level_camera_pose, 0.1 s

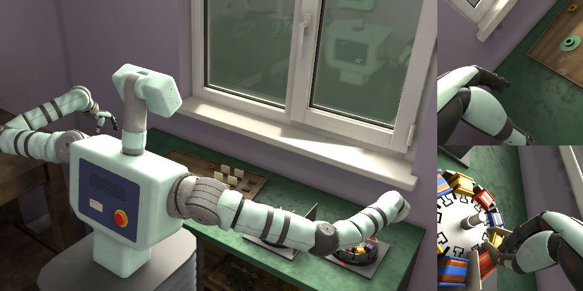R 514 945 1130, 21 98 5, -23 0 97, 0, tips 13 34 104, 19 45 105, 5 44 105. L -429 812 1550, 0 100 0, -58 0 -82, 81, tips 13 10 103, 18 -89 104, 3 -90 105. Base. Camera 1782, 1 49 87, 100 -1 0
R629736532521598505477500597000t500500500i500500500m500500500 L393703637500600500442500418081t500500500i500500500m500500500 B500500500

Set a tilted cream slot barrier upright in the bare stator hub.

R628735533520598504477500597000t501513495i499493497m499494497
